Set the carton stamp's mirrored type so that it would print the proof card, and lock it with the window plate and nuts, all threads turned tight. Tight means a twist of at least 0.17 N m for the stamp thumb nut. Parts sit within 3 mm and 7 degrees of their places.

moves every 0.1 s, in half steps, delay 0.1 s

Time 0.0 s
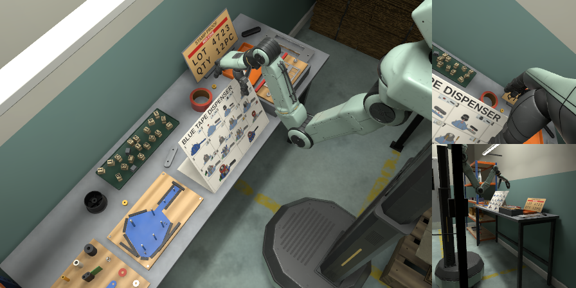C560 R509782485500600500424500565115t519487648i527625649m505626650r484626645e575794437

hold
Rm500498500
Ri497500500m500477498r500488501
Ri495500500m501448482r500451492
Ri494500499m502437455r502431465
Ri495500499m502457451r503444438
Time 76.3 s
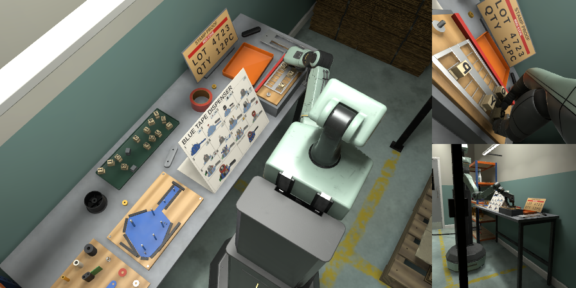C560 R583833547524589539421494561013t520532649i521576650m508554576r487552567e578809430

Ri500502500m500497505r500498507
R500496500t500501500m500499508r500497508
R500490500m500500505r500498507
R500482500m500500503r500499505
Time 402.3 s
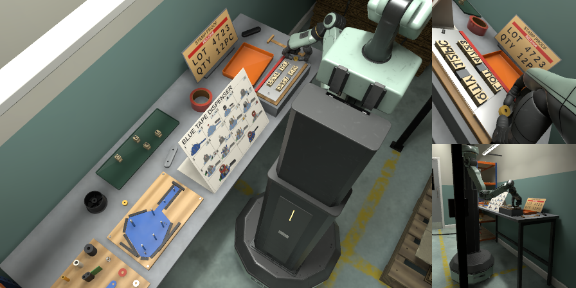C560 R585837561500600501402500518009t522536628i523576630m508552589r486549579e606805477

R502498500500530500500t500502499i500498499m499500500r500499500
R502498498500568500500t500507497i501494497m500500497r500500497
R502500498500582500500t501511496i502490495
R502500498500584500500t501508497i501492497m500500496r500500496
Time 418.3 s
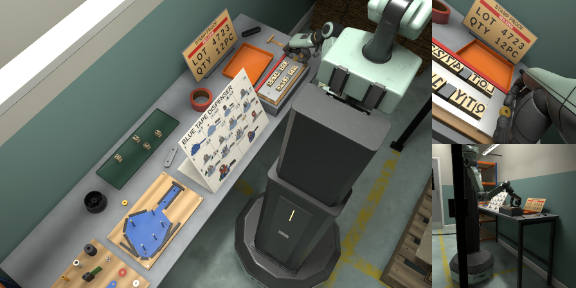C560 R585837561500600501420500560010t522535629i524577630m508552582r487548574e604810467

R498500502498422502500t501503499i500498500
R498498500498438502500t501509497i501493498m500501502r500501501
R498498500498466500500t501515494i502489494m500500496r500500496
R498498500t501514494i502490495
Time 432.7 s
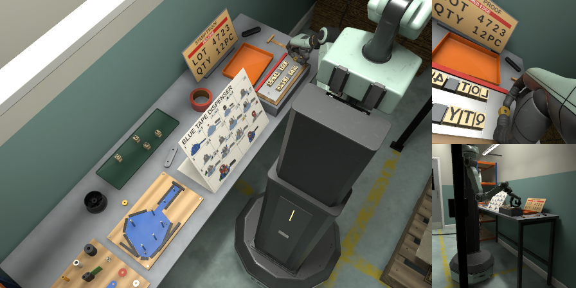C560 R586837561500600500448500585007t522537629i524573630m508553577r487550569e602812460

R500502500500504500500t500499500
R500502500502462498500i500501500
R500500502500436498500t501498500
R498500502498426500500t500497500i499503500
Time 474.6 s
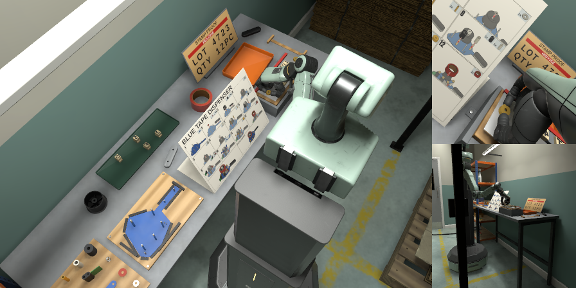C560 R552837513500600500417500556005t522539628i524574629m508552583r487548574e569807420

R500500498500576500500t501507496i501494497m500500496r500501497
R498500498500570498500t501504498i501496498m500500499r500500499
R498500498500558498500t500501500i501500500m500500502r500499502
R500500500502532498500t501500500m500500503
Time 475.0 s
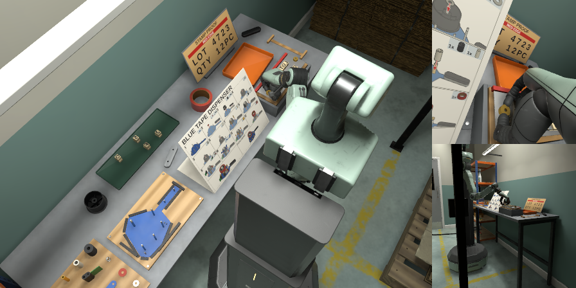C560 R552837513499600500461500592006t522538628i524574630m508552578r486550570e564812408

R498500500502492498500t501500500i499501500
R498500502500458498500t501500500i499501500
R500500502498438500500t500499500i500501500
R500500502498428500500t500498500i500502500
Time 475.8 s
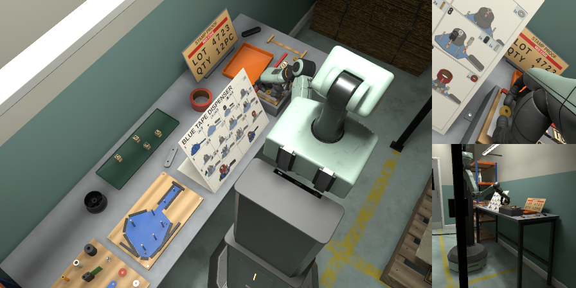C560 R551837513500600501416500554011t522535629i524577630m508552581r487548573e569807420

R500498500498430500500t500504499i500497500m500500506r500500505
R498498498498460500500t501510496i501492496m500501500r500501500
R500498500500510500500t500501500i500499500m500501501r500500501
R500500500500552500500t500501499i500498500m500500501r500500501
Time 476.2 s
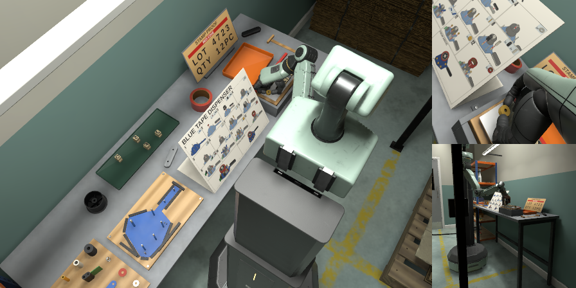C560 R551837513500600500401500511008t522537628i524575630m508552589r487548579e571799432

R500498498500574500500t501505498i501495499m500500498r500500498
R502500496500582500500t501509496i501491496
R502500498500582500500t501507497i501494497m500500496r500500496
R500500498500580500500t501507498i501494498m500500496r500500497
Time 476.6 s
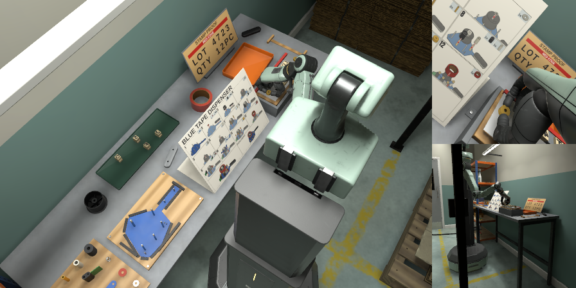C560 R551837513500600500417500556006t522538628i524573630m508553586r487549577e569807420

R500500496502576500500t501505499i501495499m500500496r500500497
R500500496502568500500t500503499i500497499m500500499r500500499
R500500498500560500500t500500499i500500499m500500502r500500502
R500500498500542498500t500499499i500500499m500500503
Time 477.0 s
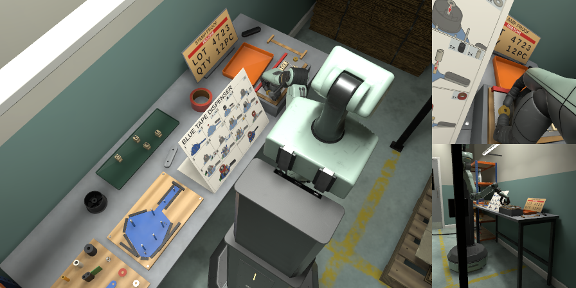C560 R552837513499600500461500592006t522538628i524573631m508553582r487549574e565812408

R500500498500520498500i500501500
Rt501499500i500501500
Rt501498500
Rt501497500i500502499
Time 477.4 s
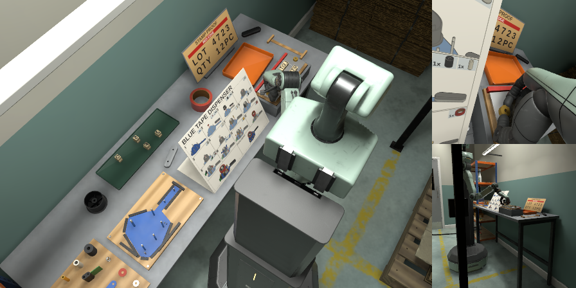C560 R552837513500600500479500598008t522537628i524575630m508553585r487549576e563813405

R500500500500490500500t500498500
R500500502500472500500t500501500
R500500502500452500500t500501501i500502501m500500502r500500502
R500500502500438500500t500500501m500500504r500500503
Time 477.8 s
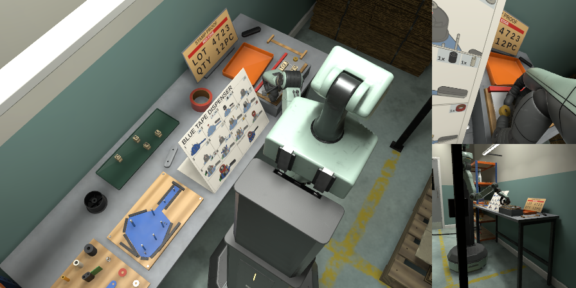C560 R552837513500600500469500595011t522534628i524577629m508553585r487549576e564813406

R498500502500430500500
R498500502500424502500i499500500m500500502r500500502
R498500502500420502500m500500501
R498498502500418500500
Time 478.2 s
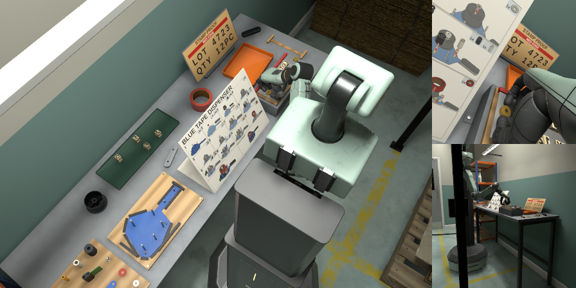C560 R551837513501600500431500572012t522534629i524578630m508553588r487549579e568809416

R500498502498420500500t500503500i500497500
R500498500498430500500t500502500i500498500
R498498500498462502500t500508497i501493497m500500498r500500498
R498498500498512502500t500499500i500498500m500500501r500499500
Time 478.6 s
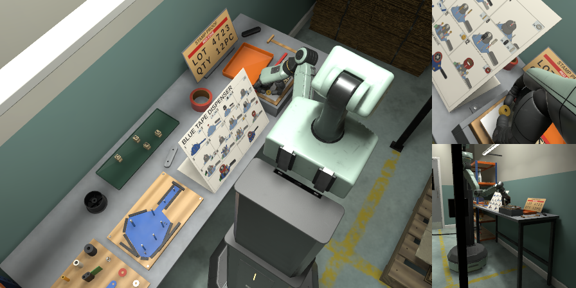C560 R551837513500600501401500514009t522536629i523576630m508553589r487549580e571800431

R500498500500552500500t500504498i500497499m499500500r500500499
R502498498500574498500t501509496i501493497m500500497r500500497
R502500498500582500500t501512495i502490495
R500500498500582500500t501508497i501492497m500500496r500500496
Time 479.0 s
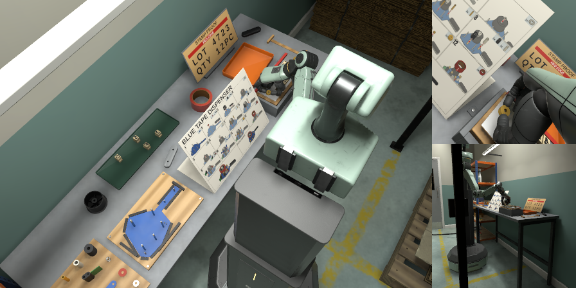C560 R551837513500600500409500542006t522538628i524573629m508553588r486549578e570805424

R500500498500580500500t501508497m500500496r500500497
R500500498502576500500t501507498i501493498m500500496r500500497
R500500498502570498500t501504499i501496499m500500499r500500499
R500500498500560498500t500500499i500500499m500500502r500500502
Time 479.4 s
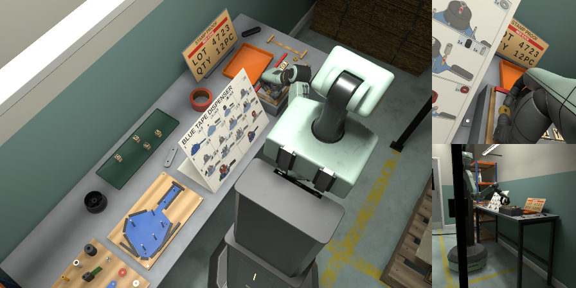C560 R552837513499600499444500583005t522538628i524573630m508553583r487549574e566811410

R500502498500532500500t500500499i500501499m500500503
R498502500500492500500t500499499
R500500502500458498500i500501500
R500500502500438500500t501498500i500501500
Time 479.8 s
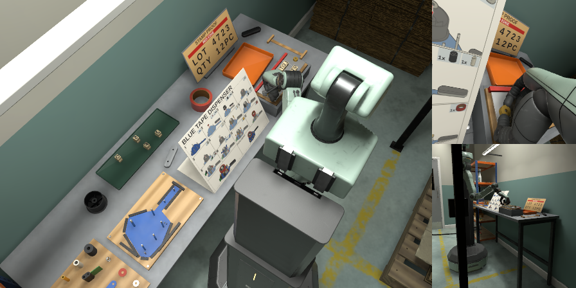C560 R552837513500600500473500596007t521538628i524574629m508553584r487549575e564813406

R498500502500428500500t500498500i499502500
R498500502500424500500i500502500
R500498502500420500500t500499500i500501500
R500498502498418502500
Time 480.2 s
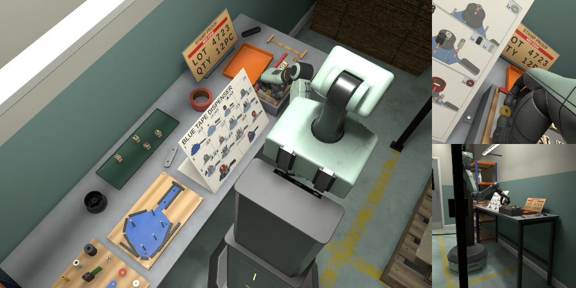C560 R551837513501600500431500572010t522535628i524576630m508553585r487549575e568809416

R498498502498422502500t500502501i500498501m500500505r500500505
R498500500498430500500t501501501i500500501
R498500500498460500500t501507498i501494498m500500501r500500501
R500498500500512500500t501513495i502488494m500500496r500500496
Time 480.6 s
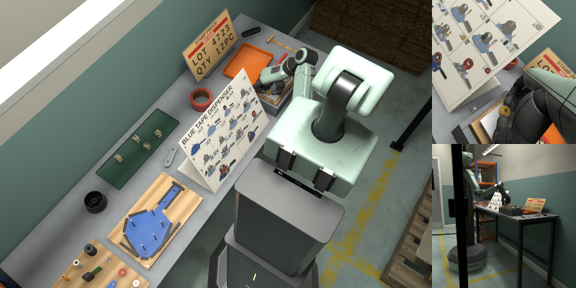C560 R551837513500600500401500514010t522535628i524576630m508552589r487548579e571800431

R502498500500552500500t501514494i502488494
R502498498500574500500t501510496i501493497m500500496r500500497
R502498498500582500500i502492497m500500496r500500497
R500498498500582500500t502508497i501493497m500500496r500500497
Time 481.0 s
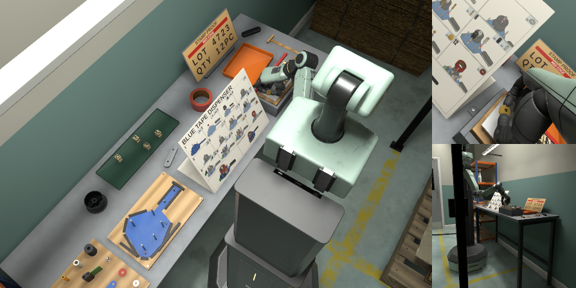C560 R551837513500600500409500542005t522538628i524573629m508552584r487549575e570805424

R500498498500578500500t502507498i501494498m500500496r500501497
R500498498502574500500t502505498i500496499m500500496r500501497
R500500498502570498500t501503499i500498499m500500499r500500499
R500500498500558498500t500501499i500499499m500500502r500499502
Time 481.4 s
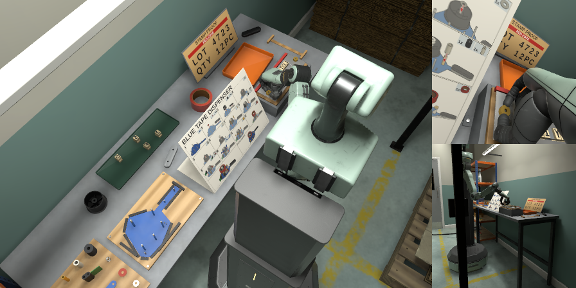C560 R552837513499600500450500586006t522538628i524573630m508553579r487549571e566811410

R500500500500532498500t500500499i501500499m500500503
R500500500500492498500t500499500
R500500502500456500500t500499500i500501500
R500500502500436500500t500498500
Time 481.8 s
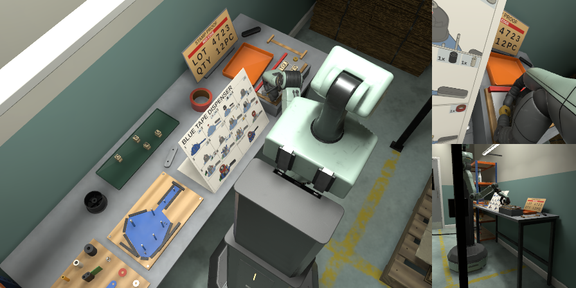C560 R552837513500600500473500596007t521537628i524574630m508553581r487548573e564813406

R498500502500428500500t500497500i499502500
R498500502500422500500
R500500502500420502500t500499500
R500500502498418502500t500501500i500501500m500500504r500500503
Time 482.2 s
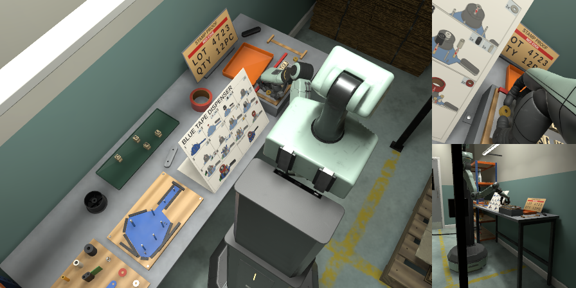C560 R551837513501600501426500567012t521534628i524576630m508553581r487548573e568809416

R498498500498420500500t501503500i500498501m500500509r500500507
R498498500500430500500t501501500i500499500r500500506
R498498500500460502500t501507498i501494498m500500502r500500501
R500498500498510502500t501512495i502489495m500500496r500500496
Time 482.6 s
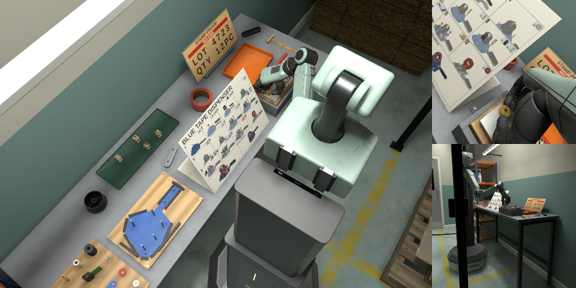C560 R551837513500600501401500515010t522535628i524576630m508552589r487548579e571800431

R502500498498552500500t501513495i502489495
R502500498500574500500i502490496m500500496r500500496
R500498496500582500500t502510496i502491496m500500496r500500497
R500500496500582500500t501508497i501492497m500500496r500501497
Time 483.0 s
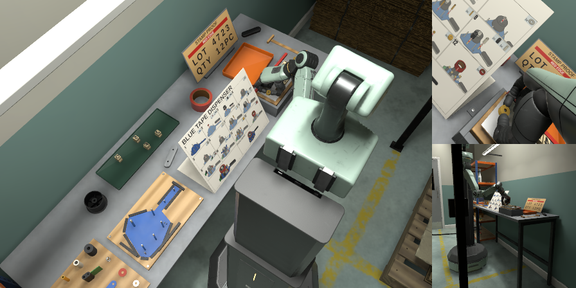C560 R551837514500600500409500542006t522538628i524573629m508552585r487548575e570805424

R500500498500578498500t502506497i501493497m500500496r500501497
R500500498500576498500t501505498i500495498m500500496r500501497
R500500496502570500500t501503499i501497499m500500499r500500499
R500500496502558500500t500501500i500499500m500500502r500499502
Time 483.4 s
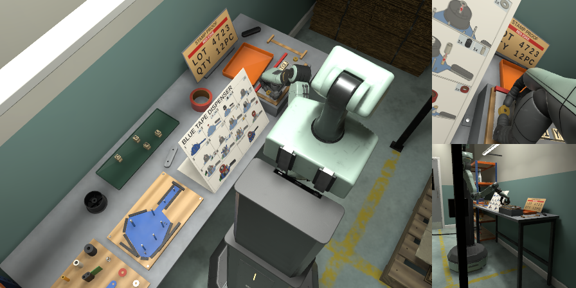C560 R552837513500600499443501583006t522538628i524573630m508552580r487549571e566811410

R500500498500542498500t499500500i500501500m500500503
R498500500500520498500t500499500
Ri500501499
Rt501499500
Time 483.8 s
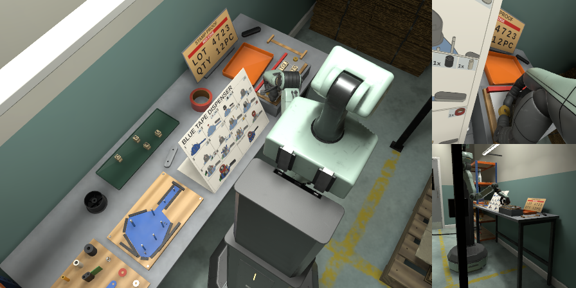C560 R552837513500600500479500598008t521536629i524575630m508552581r487549572e563813405

Rt501498500i500502500
R500500500500492500500
R500500500500472500500
R500500502500452500500i500501500m500500503r500500502
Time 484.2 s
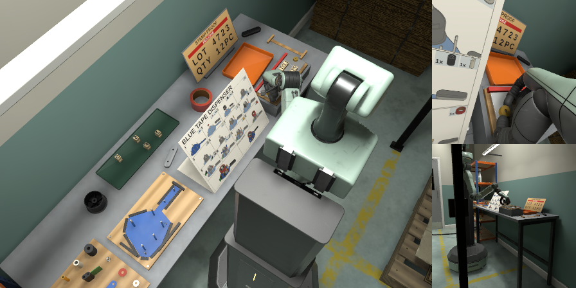C560 R552837513500600500477500597011t522535629i524577630m508552581r487549572e563813405

R500500502500438500500m500500505r500500505
R500500502500428500500m500500506r500500505
R498500502498422500500i499501501r500500504
R498498502498420500500m500500503
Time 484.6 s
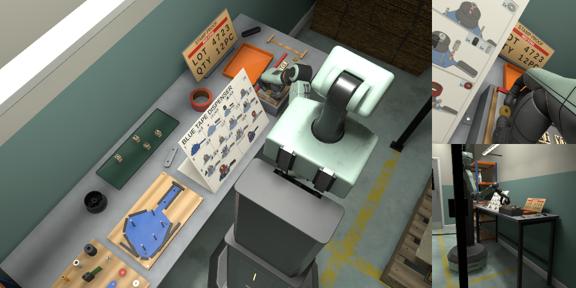C560 R551837513501600500431500572012t522534629i524578630m508552587r487548577e566810413

R498498502500418502500r500500502
R500498502500422502500t500503500i500497500
R500498500498430500500t500502499i500497499
R500498500498460500500t500508497i501493497m500500498r500500498
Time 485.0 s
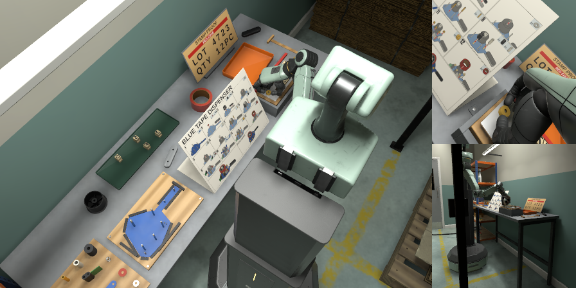C560 R551837513500600501402500520010t522536629i523577631m508552589r487548580e570802428

R500500500498512500500t501513494i502488494m500499496r500500496
R500500498498554500500t501515494i502488494
R500498498500574500500t501510496i501492497m500500496r500500496
R500498498500582500500m500500496r500500497
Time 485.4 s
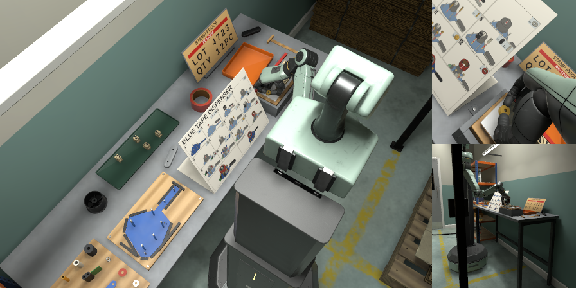C560 R551837513500600500404500528005t522539628i524573629m508551586r487548576e570802428

R500500498500582500500t502508497i501493497m500500496r500500497
R500500498502580500500t502506497i501494497m500500496r500501497
R500500498502576500500t502504498i501496498m500500496r500501497
R500500498500570500500t500502499i500498499m500500499r500500499
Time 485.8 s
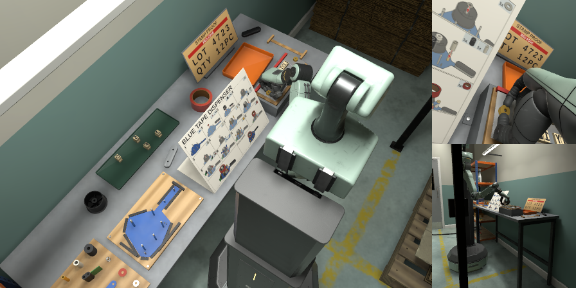C560 R552837513500600500444500583005t522539628i524574630m508552580r487549572e567810413

R500500498500560498500t500501500i500499500m500500502r500499502
R498500500502534498500t499500500i500501500m500500503
R498500500502492500500
R500500502500456500500t501499500i500501500
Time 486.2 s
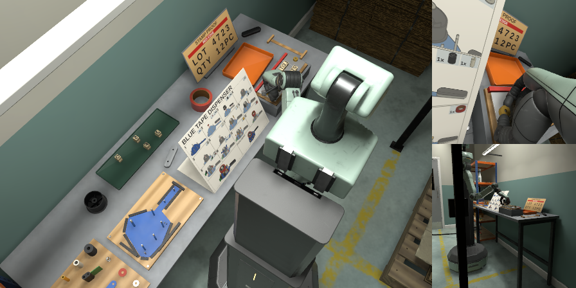C560 R552837513500600500473500596007t521537628i524574630m508552581r487548573e563813406

R500500504500438500500i500501500
R500500504500428500500t501497501i500502500
R498500502500424500500t500498500
R498500502500420500500
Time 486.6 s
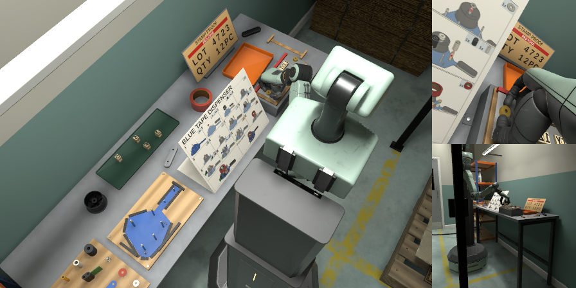C560 R551837513500600500431500572010t522535629i524576630m508552582r487548573e567810413

R500498502498418500500t499500499
R500498502498422500500t500503500i500497500m499501508r500500507
R498498500498430500500t500503499i500497499m499501507r500500506
R498498498498460502500t500500501i499500501m500501506r500500505
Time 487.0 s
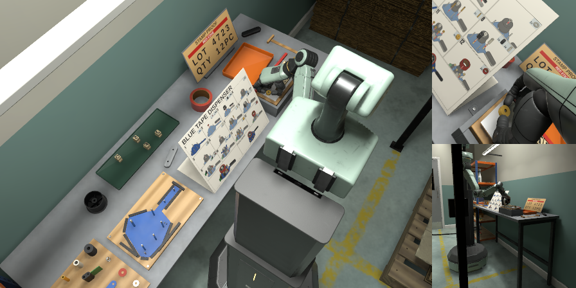C560 R551837513501600501402500521009t522536628i524575630m508552586r487548577e570802428

R500498500498510502500t501500500i500499500
R502500500500552500500t501506498i501494498m500500498r500500498
R502500498500574500500t501511495i502489495m500499496r500500496
R500500498500582500500t501511495
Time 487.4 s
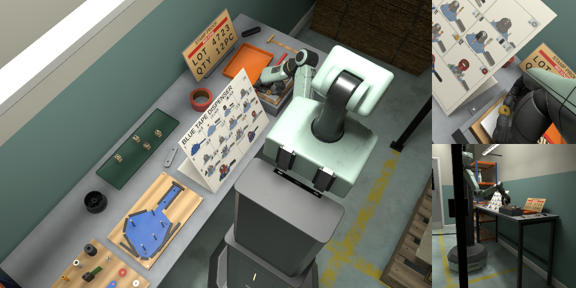C560 R551837514500600500404500528008t523536628i524574630m508552589r487548579e570802428

R500500498500582500500t501509497m500500496r500500496
R500500498500578500500t501508497i501493497m500500496
R500500498502576498500t501507498i501494498m500500496r500500497
R500500498502570498500t501504499i501497499m500500499r500500499
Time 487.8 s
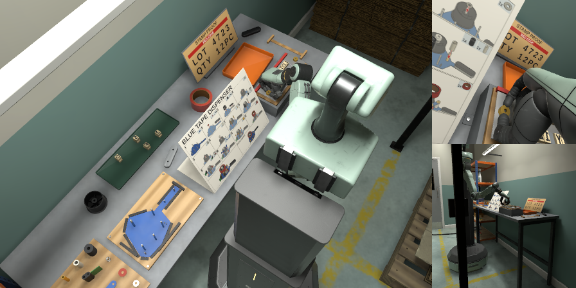C560 R552837513499600499443500582005t522538628i524573630m508552583r487548574e567810413

R500500498500560500500t500501500i500499500m500500502r500500501
R500500498500532500500t500499500i500500499m500500503r500500502
R500500500500492498500i500501499
R500500502500458498500t501499500
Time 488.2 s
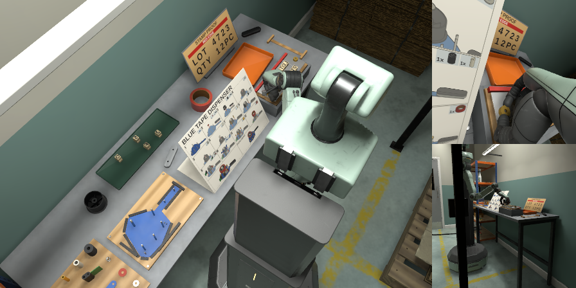C560 R552837513500600500473500596007t521537628i524574630m508552584r487548574e563813406

R500500502500438500500t501498500i500501500
R498500502500428500500i499501500
R498500502500422500500t500498500
R498500502500420502500t500499499i500501500
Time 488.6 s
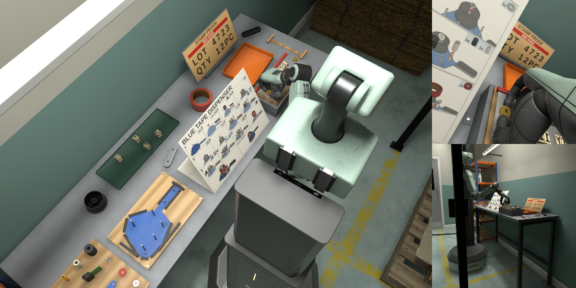C560 R551837513501600500431500573010t522535628i524576630m508552584r487548575e566810413

R498498502500418502500
R500498500498420500500t500503501i500498501m500501505r500500505
R500498500498430500500t500501500i500499500
R498498500498460502500t501507498i501493498m500500501r500501501
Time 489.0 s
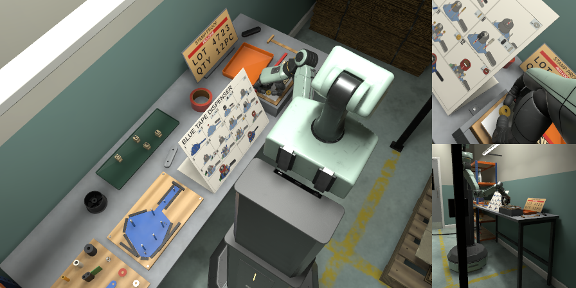C560 R551837513501600501402500520009t522536628i524575630m508552587r487548578e570802428

R498498500498510502500t501512495i502489495m500500496r500500496
R500498500500552500500t501513495i502489495
R502498498500574498500m500500496r500500497
R502500498500582500500t501510497i501492497m500500496r500500497
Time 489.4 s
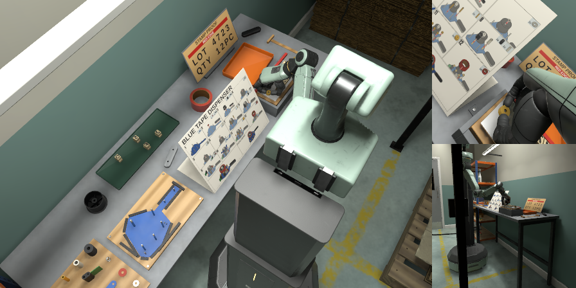C560 R551837513500600500404500528006t522537628i524573630m508552585r487548575e570802428

R502500498500582500500t501508497i501493497m500500496r500501497
R502500498502578500500t501506498i501494498m500500496r500501497
R500500498502576500500t501505498i501496498m500500496r500501497
R500500498500570498500t501503499i501498499m500500499r500500499
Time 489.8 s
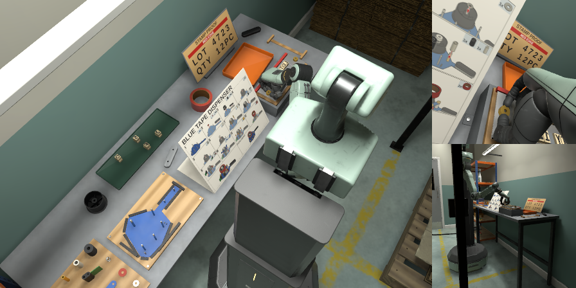C560 R552837513499600500438500578006t522538628i524573630m508552580r487549571e567810413

R500500498500558498500t500501500i500499500m500500502r500499502
R500500498502542498500t500499500i499500500m500500503
hold
R500502500500504500500t500499499i500501499
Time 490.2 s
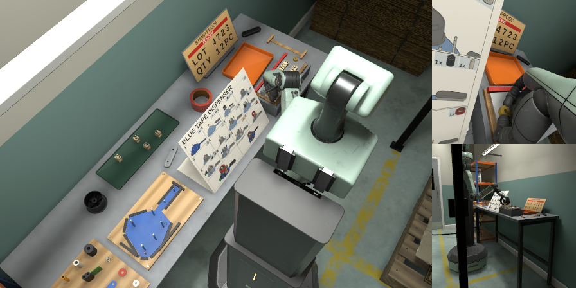C560 R552837513500600500479500598008t521536629i524575631m508552581r487549572e563813405

hold
R502500500t501497500i500502499
Ri500502500
Rt500499500
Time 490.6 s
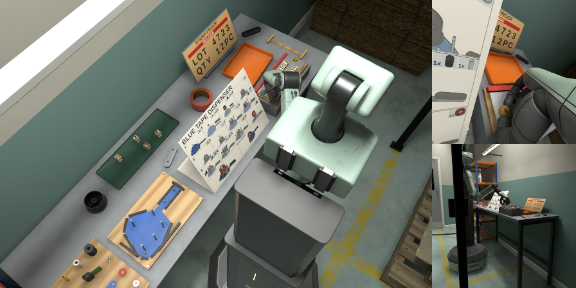C560 R552837513500600500479500598011t522534628i524576630m508552581r487549572e563813405

Rt500501500i500502500m500500504r500500503
Ri500501500m500500506r500500505
Rm500500506r500500505
Rm500500504r500500504
hold
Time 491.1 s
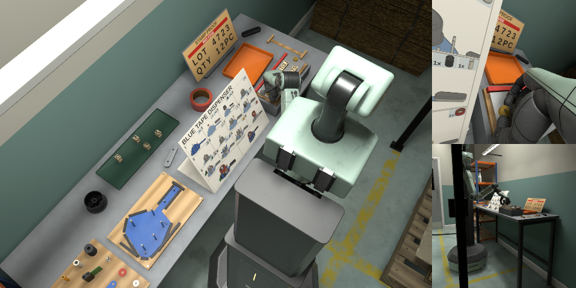C560 R552837513500600500479500598012t522535628i524578630m508552587r487548577e563813405

R500500500500498500500m500500502
R500500500500482500500
R500500500500462500500
R500498502500444500500
